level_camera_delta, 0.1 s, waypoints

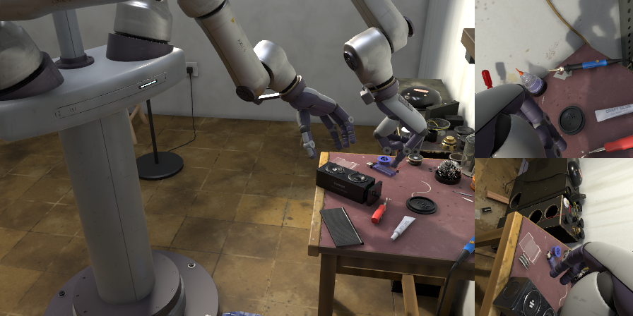R 189 507 958, 28 83 -49, 76 12 64, 90, tips 16 -2 137, 27 105 138, 6 105 138, -17 105 134. L 323 506 885, -15 99 5, -96 -16 24, 0, tips 24 -49 89, 22 -52 137, 5 -36 99, -11 -30 89. Camera 606, -2 48 88, 100 4 0

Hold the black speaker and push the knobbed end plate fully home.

R503507513499496498499t500499500i500501500m500501500r500500500 L502504491499500501500t500500500i500501499m500500500r500500500
